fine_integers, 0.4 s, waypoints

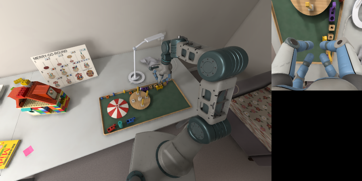R 542 62 941, -1 0 -100, 95 -31 -1, 29, tips 0 -24 157, 24 0 157, 0 24 158, -24 0 157. Base. Head 8 55. Camera 11 172 1526, 57 8 -82, 14 -99 0
54218,6180,94065,-25409,-18428,179,2883,0,-2371,15715,2391,0,15707,0,2412,15754,-2386,0,15733,0,0,0,1402,9602

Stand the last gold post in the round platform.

65828,-2065,88125,-25623,-18176,-61,2886,0,-2291,15640,2402,0,15703,0,2447,15767,-2319,0,15760,-1,2,0,1399,9602
